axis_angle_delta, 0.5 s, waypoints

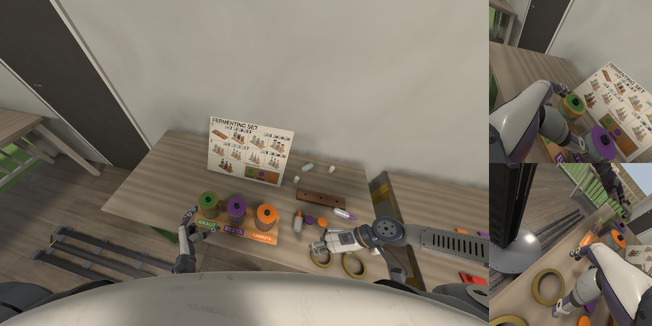R 241 -309 94, 0 0 -100, 0 100 0, 96, tips 15 -11 123, 24 105 125, 6 105 125, -10 41 66, -21 38 60. L 331 142 174, 75 -57 -34, -61 -80 0, 96, tips 15 11 123, 24 -104 125, 6 -105 126, -10 -40 66, -21 -39 59. Base. Head 0 52. Camera 125 0 769, 62 0 -79, 0 -100 0

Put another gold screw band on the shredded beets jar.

right position: -0.4 -0.9 -4.3; rotation: 0.02 0.00 1.00 2.3; thumb: 0.0 0.0 0.0; index: 0.0 0.0 0.0; middle: 0.1 0.0 0.0; ring: 0.0 0.0 0.0; little: 0.1 0.0 -0.1
left position: 0.0 0.0 0.0; index: 0.0 0.0 0.0; middle: 0.0 0.0 0.0; ring: 0.0 0.0 0.0; little: 0.0 0.0 0.0
base: 0.0 0.0 0.0
